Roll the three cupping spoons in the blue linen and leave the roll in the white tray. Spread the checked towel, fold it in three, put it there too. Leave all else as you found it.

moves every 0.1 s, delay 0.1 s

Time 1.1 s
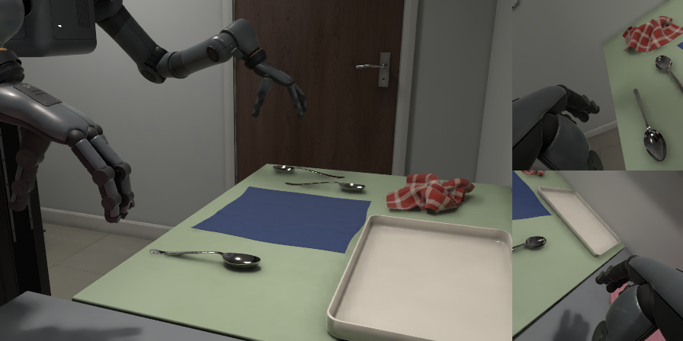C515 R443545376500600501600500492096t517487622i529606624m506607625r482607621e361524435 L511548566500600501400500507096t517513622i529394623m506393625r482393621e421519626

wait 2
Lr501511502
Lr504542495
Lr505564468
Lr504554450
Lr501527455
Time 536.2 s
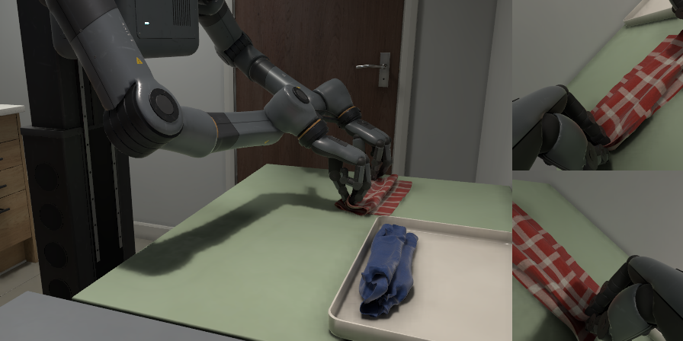C515 R543578481512599493594487469000t516538623i524551625m506550623r487542559e454529424 L566580530512599494422514562000t515464623i524450625m506451623r486457556e481506606

Rt500476501i502522499m500526501r500500506
Rt500485500i501513499m500513500r500499504
Rt500495500m500503500
Ri500501500
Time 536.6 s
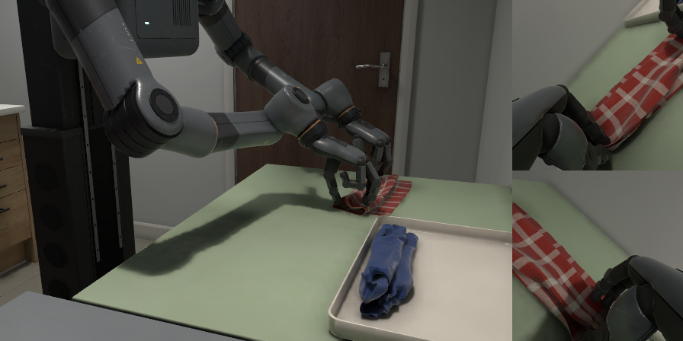C515 R543578481512599493594487469042t517517623i526575624m506576624r487540566e454529424 L566580530512599494422514562000t515464623i524450625m506451623r486457556e481506606

hold
Rt500501500
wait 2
R501496500
R502489499501500501500
R501484499502500504500
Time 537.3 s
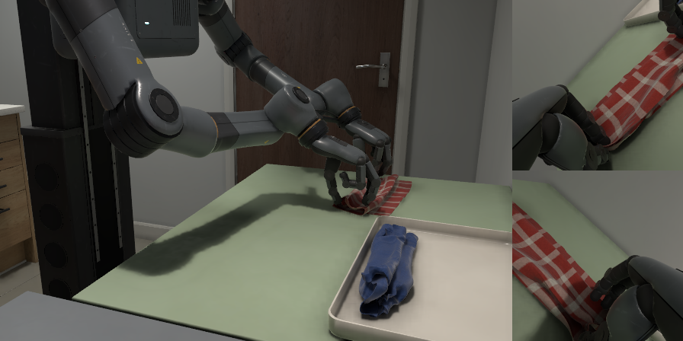C515 R544577481512599493594487469040t517518623i526575624m506575624r487540566e455529423 L566580530512599494422514562000t515464623i524450625m506451623r486457556e481506606

R498482500503500507500
R497485501504500508500
R497490501504500507500
R498494500502500505500
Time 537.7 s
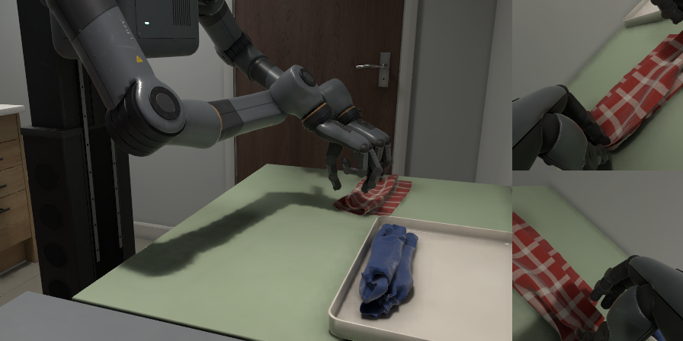C515 R543570481502600498595498468040t517518623i526575624m506575624r487540566e456529423 L566580530512599494422514562000t515464623i524450625m506451623r486457556e481506606

hold
hold
hold
R500508505500500499500t500498500i500502500m500502500e501499501
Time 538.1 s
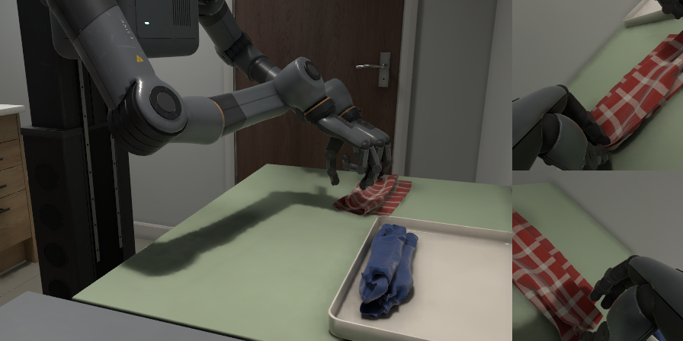C515 R542569481499600500595501468040t517518623i526575624m506575624r487540566e456528424 L566580530512599494422514562000t515464623i524450625m506451623r486457556e481506606

R500516510500500498500e501501504
R500521512500500497500e499503507
R499523511500500497500
R499519507
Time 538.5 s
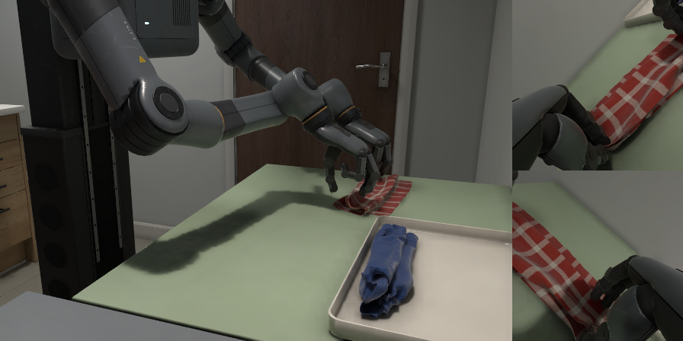C515 R542576485502600499595498468044t517517623i526577624m506577624r487540566e456529426 L566580530512599494422514562000t515464623i524450625m506451623r486457556e481506606

R500513503
R500507501
hold
hold
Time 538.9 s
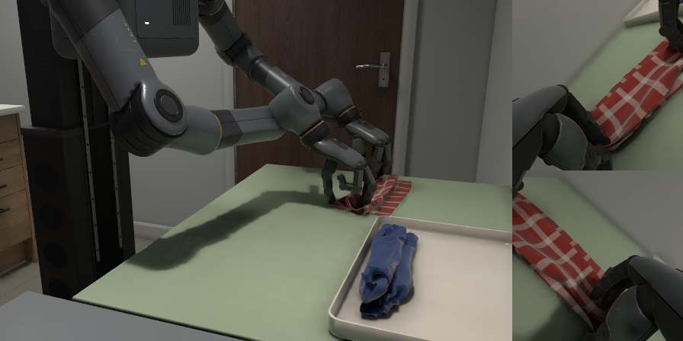C515 R542581486503600500595497468044t516517623i526577624m506577624r487540566e455530428 L566580530512599494422514562000t515464623i524450625m506451623r486457556e481506606

R500502500
R500503499
hold
R500504499
Rt500500501m500500501
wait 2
R500505500499500500500t501500500
R501505499t500506500i500495500m500495500
R501504499
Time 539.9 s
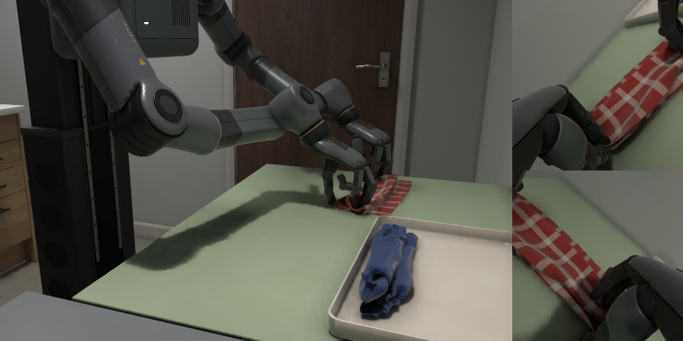C515 R542581486503600499595497468044t516517624i526577624m506577625r487540566e456530428 L566580530512599494422514562000t515464623i524450625m506451623r486457556e481506606

R502504498m500494500
R503504498t501507500i500496500m500495500
R504504498i500496500m500495500
R503504498t501507499i500496500m500495500
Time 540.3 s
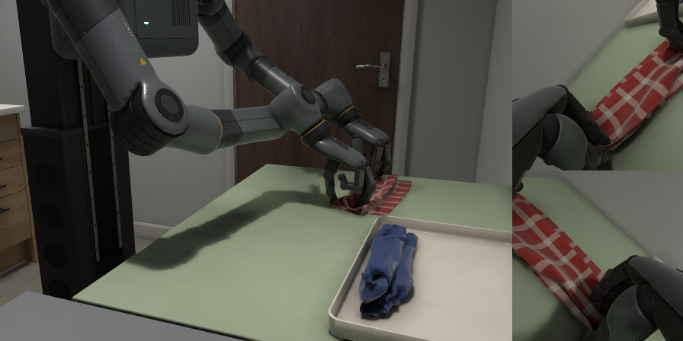C515 R543581486503600499595497468035t516519624i526571624m506570625r487540566e456530428 L566580530512599494422514562000t515464623i524450625m506451623r486457556e481506606

R503505498t501507499i500496500m500495500
R503504497t501507499i500496500m500495500
R503504497i500496500m500495500
R503504498t500505500i500496500m500495500
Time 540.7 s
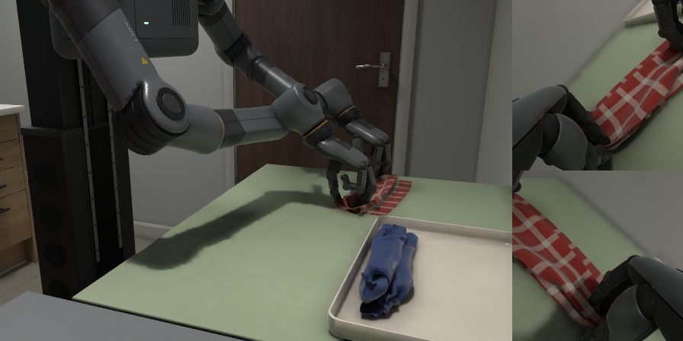C515 R544581486503600499595497469024t517525623i525566624m506564624r487540566e457529428 L566580530512599494422514562000t515464623i524450625m506451623r486457556e481506606

R502504498i500496500m500495500
R502505498t500505500i500496500m500495500
R503505498t500506500i500496500m500495500
R503505497t500507499i500496500m500495500
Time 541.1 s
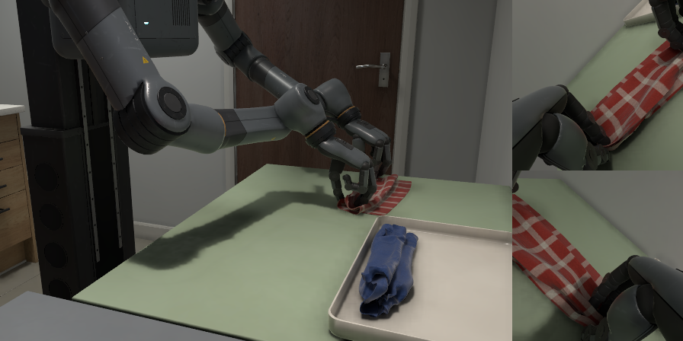C515 R545581486503600499595497469018t516525624i525561624m506559625r487540566e457529428 L566580530512599494422514562000t515464623i524450625m506451623r486457556e481506606

Rt500508499i500496500m500495500
R502505498t500508499i500495500m500495500
Ri500496500m500495500
Rt500505500i500495500m500495500
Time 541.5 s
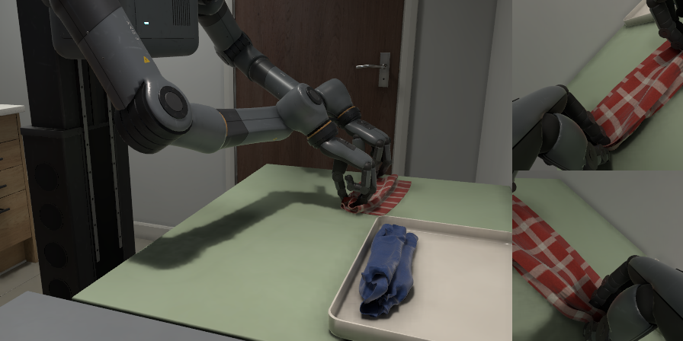C515 R546581485503600499595496469008t516531624i524557625m506554624r487540566e458529428 L566580530512599494422514562000t515464623i524450625m506451623r486457556e481506606

Rt500506500i499495500m500501500
Rt500502500i499494500m500501500
Ri499493499
Rt502518494i499491496m500491496r500500499
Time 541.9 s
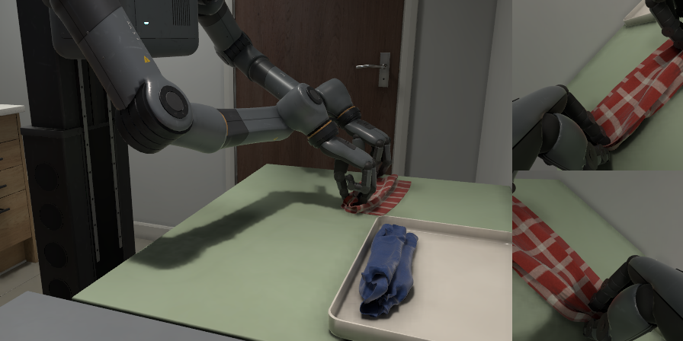C515 R546581485504600499595496468005t516532624i524553626m506553625r487540566e458529428 L566580530512599494422514562000t515464623i524450625m506451623r486457556e481506606

Rt504531488i499485493m500485493r500500497
Rt506541479i498481489m500481489
Ri498481490r500500497
R500503498t506539480r500500497 L501500499
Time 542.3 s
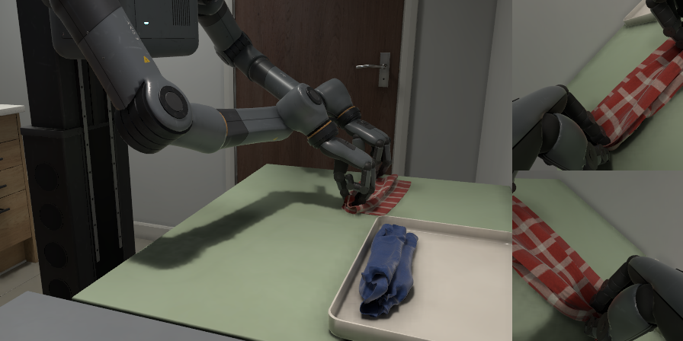C515 R546581485504600499595496468000t517535624i524552625m506550624r487540564e458529428 L566580530512599494422514562000t515464623i524450625m506451623r486457556e481506606

R501496497499500499500 L503493498
R503486495498500498500m500482489r500500497 L506484497
R505472494498500496500i498479490r500500497 L508472495
R506464493497500495500 L509466494
